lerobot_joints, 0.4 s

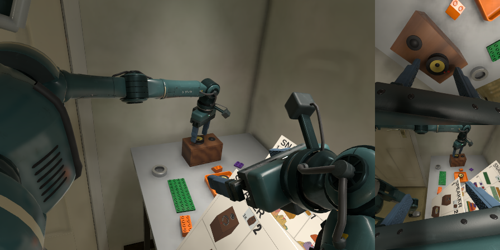R joints 52 45 -25 110 -68 84 -46, 418 -121 411, -1 85 -52, 98 12 17, 110. L joints 71 29 -58 20 -122 85 -66, 590 457 115, -8 9 -99, -82 -57 1, 69. Torso joints 436. Base. Camera 198 -415 672, 32 82 -47, 94 -33 6
{"right_j1.pos": 52.5, "right_j2.pos": 45.2, "right_j3.pos": -24.9, "right_j4.pos": 109.8, "right_j5.pos": -67.6, "right_j6.pos": 84.4, "right_j7.pos": -45.6, "right_grip.pos": 100, "left_j1.pos": 71.3, "left_j2.pos": 28.8, "left_j3.pos": -58.4, "left_j4.pos": 20.3, "left_j5.pos": -122.0, "left_j6.pos": 85.5, "left_j7.pos": -65.7, "left_grip.pos": 63, "t1.pos": 436.2, "forward.pos": 0.0, "left.pos": 0.0, "turn_left.pos": 0.0}

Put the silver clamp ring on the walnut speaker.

{"right_j1.pos": 52.5, "right_j2.pos": 45.2, "right_j3.pos": -24.9, "right_j4.pos": 109.8, "right_j5.pos": -67.6, "right_j6.pos": 84.4, "right_j7.pos": -45.6, "right_grip.pos": 100, "left_j1.pos": 64.7, "left_j2.pos": 40.2, "left_j3.pos": -55.0, "left_j4.pos": 45.6, "left_j5.pos": -120.1, "left_j6.pos": 93.0, "left_j7.pos": -32.8, "left_grip.pos": 63, "t1.pos": 436.1, "forward.pos": 0.0, "left.pos": 0.0, "turn_left.pos": 0.0}
